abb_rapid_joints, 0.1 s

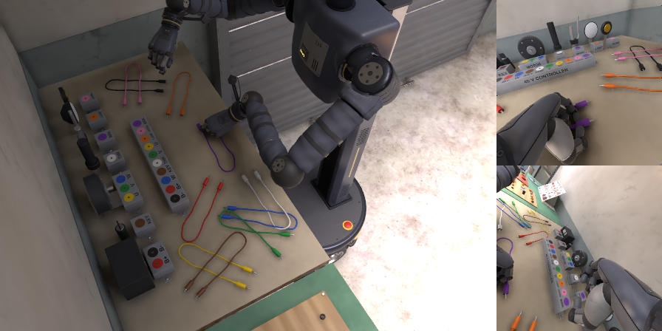R joints 20 50 -3 120 75 -72 -22, 506 -250 217, 29 13 -95, 60 75 29, 15, tips 17 26 106, 17 68 107, 6 44 75, -10 40 66, -21 39 60. L joints 55 10 -101 106 9 -75 121, 401 -139 0, 2 -44 -90, -100 -4 0, 1, tips 18 -34 106, 19 -57 108, 6 -45 65, -10 -41 58, -22 -41 53. Torso joints 757. Base. Camera 736 825 1214, -25 -51 -82, -90 44 0
T_ROB_R: MoveAbsJ [20.4,49.6,-2.7,119.7,74.6,-71.9,-21.7], vmax, fine, tool0;
T_ROB_R: g_MoveTo 15.3;
T_ROB_R: Set_thumb [17.1,25.7,106.2];
T_ROB_R: Set_index [17.3,68.4,107.3];
T_ROB_R: Set_middle [6.3,43.7,74.6];
T_ROB_R: Set_ring [-9.7,40.1,66.4];
T_ROB_R: Set_little [-21.1,39.1,59.6];
T_ROB_L: MoveAbsJ [55.2,9.5,-100.9,105.8,8.6,-75.0,120.5], vmax, fine, tool0;
T_ROB_L: g_MoveTo 1.4;
T_ROB_L: Set_thumb [17.7,-34.5,105.7];
T_ROB_L: Set_index [18.9,-56.9,107.6];
T_ROB_L: Set_middle [6.0,-44.8,64.8];
T_ROB_L: Set_ring [-10.2,-40.9,57.9];
T_ROB_L: Set_little [-21.7,-41.0,52.6];
Set_torso [757.5];
Set_base [0.0,0.0,0.0];

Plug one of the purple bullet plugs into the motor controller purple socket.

T_ROB_R: MoveAbsJ [16.9,49.2,-0.3,120.7,74.4,-69.7,-21.7], vmax, fine, tool0;
T_ROB_R: g_MoveTo 15.7;
T_ROB_R: Set_thumb [17.0,25.2,106.2];
T_ROB_R: Set_index [17.3,68.9,107.2];
T_ROB_R: Set_middle [6.3,43.7,74.7];
T_ROB_R: Set_ring [-10.6,40.2,66.2];
T_ROB_R: Set_little [-21.6,39.0,59.6];
T_ROB_L: MoveAbsJ [56.6,9.7,-99.2,108.3,10.8,-77.3,119.1], vmax, fine, tool0;
T_ROB_L: g_MoveTo 0.0;
T_ROB_L: Set_thumb [18.7,-41.5,102.1];
T_ROB_L: Set_index [20.0,-48.5,103.8];
T_ROB_L: Set_middle [6.0,-45.2,63.2];
T_ROB_L: Set_ring [-10.1,-42.0,56.9];
T_ROB_L: Set_little [-21.5,-41.6,51.9];
Set_base [0.1,0.0,0.0];
